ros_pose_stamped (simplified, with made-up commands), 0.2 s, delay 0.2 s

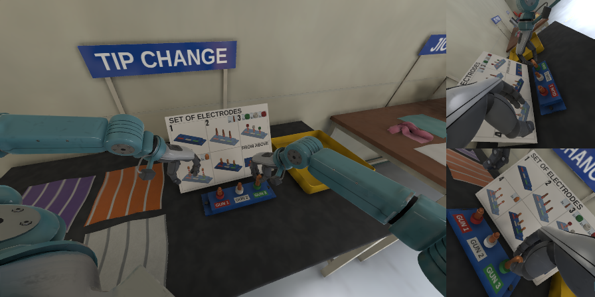R 546 135 93, 4 1 -100, 42 91 2, 11, tips 16 34 124, 22 60 125, 4 60 125. L 372 319 158, 0 0 -100, -95 31 0, 40, tips 15 -20 124, 21 -74 125, 4 -74 125. Base. Head 31 39. Camera 146 45 543, 66 41 -63, 52 -85 0
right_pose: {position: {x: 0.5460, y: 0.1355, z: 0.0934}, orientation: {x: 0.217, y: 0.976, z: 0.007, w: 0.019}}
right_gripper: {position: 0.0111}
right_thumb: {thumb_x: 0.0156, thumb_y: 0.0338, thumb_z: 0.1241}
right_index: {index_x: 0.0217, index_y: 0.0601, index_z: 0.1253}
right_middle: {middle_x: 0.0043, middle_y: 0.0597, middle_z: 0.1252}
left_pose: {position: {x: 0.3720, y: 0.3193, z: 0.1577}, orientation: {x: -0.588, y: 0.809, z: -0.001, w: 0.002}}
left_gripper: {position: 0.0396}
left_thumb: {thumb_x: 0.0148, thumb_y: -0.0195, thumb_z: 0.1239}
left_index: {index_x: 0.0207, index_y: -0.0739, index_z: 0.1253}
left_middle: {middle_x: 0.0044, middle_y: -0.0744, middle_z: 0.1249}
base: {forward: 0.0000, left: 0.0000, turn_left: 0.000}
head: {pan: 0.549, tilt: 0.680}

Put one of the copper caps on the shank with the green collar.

right_pose: {position: {x: 0.5460, y: 0.1355, z: 0.0899}, orientation: {x: 0.217, y: 0.976, z: 0.008, w: 0.019}}
right_gripper: {position: 0.0000}
right_thumb: {thumb_x: 0.0185, thumb_y: 0.0478, thumb_z: 0.1191}
right_index: {index_x: 0.0207, index_y: 0.0490, index_z: 0.1212}
right_middle: {middle_x: 0.0046, middle_y: 0.0563, middle_z: 0.1239}
left_pose: {position: {x: 0.3719, y: 0.3193, z: 0.1575}, orientation: {x: -0.588, y: 0.809, z: -0.001, w: 0.002}}
left_gripper: {position: 0.0399}
left_thumb: {thumb_x: 0.0150, thumb_y: -0.0195, thumb_z: 0.1239}
base: {forward: -0.0001, left: -0.0002, turn_left: 0.000}
